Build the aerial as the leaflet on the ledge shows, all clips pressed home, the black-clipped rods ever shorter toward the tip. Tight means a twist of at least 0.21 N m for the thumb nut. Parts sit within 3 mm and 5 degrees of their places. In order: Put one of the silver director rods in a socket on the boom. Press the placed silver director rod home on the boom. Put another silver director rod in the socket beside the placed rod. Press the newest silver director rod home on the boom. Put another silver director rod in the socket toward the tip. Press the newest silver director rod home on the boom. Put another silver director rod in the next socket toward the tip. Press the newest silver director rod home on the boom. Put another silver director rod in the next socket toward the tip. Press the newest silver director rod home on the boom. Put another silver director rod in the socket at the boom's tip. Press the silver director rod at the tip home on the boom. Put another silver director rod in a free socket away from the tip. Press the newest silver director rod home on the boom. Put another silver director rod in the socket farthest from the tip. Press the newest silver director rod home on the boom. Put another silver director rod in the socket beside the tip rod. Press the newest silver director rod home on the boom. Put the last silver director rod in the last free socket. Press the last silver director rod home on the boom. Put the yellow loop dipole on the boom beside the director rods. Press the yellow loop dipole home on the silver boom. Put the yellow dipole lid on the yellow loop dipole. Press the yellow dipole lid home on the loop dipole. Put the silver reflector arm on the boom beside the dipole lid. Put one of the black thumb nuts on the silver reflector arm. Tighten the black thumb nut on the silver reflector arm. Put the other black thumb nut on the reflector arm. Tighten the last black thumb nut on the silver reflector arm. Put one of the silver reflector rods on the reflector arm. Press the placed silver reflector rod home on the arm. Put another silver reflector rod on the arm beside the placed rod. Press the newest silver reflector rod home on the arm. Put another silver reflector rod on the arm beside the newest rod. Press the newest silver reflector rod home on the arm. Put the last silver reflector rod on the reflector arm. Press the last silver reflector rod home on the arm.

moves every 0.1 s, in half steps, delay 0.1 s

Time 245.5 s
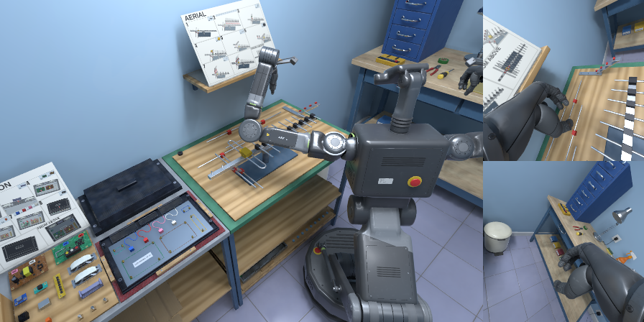C541 R730652525502599510520490597028t515525624i524568625m507568625r490540566l479539560e770660460 L526653555501600500489500401028t515475625i524431626m506432625r490460566l479461559e499664487

hold
hold
hold
hold
hold
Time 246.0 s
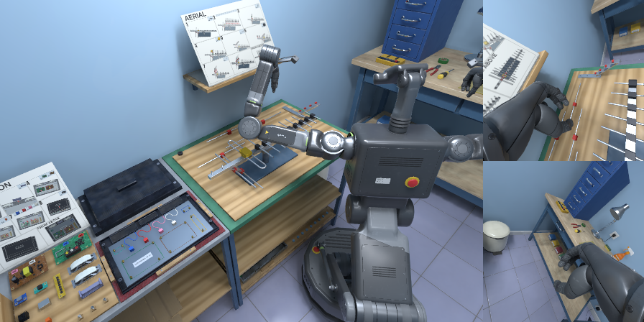C541 R731653523502599510522490597028t515525624i524568625m507568625r490540566l479539560e768660455 L528653557500600501487501401028t515475625i524431626m506432625r490460566l479461559e498664491

L508494508500502500500t500503500i500498500m500497501
L523490515500506500500t500506500i500494500m500494501
L539504527500510500500m500495500
L549524536500512500500
L558546546500514500500
